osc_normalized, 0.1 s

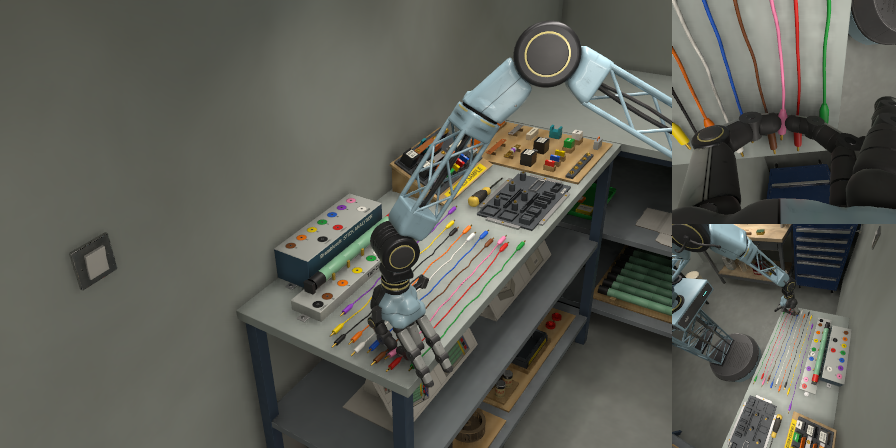R 709 252 11, 1 0 -100, -95 30 -1, 4, tips 0 -16 159, 30 118 163, 0 11 161, -30 118 163. Base. Camera 141 1331 1099, 46 -71 -52, -86 -51 -7

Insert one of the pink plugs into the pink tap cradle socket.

[-0.005, -0.003, 0.057, 0.000, 0.000, 0.000, 1.00, 0.000, 0.000, 0.000, 0.000, -0.015, 0.012, 0.000, 0.000, 0.000, 0.000, -0.015, 0.012, 0.000, 0.000, 0.000]
